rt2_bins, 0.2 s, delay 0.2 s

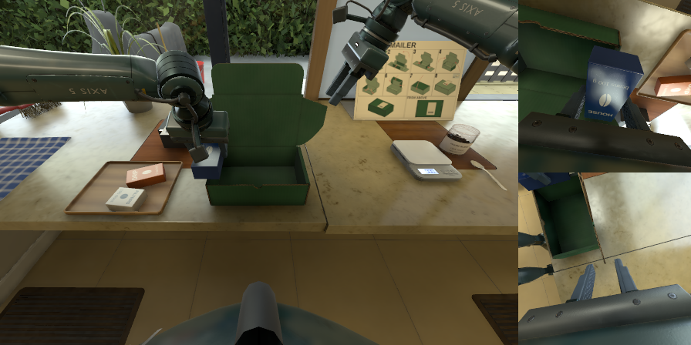R 605 -179 1146, 11 38 -92, 99 -6 10, 35. L 512 118 1044, 39 1 -92, 1 100 1, 57. Base. Head 0 42. Camera 113 0 1337, 74 0 -67, 0 -100 0

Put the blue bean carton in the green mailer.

0 128 128 128 128 128 128 174 131 89 128 128 128 128 128 128 128 128 128 128
